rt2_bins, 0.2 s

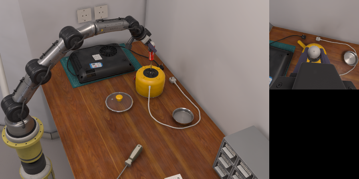R 702 138 1036, 58 14 -80, 16 -99 -5, 33. Camera 56 -957 1934, 33 65 -69, 90 -42 3

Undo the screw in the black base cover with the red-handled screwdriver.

0 128 128 128 130 129 74 255
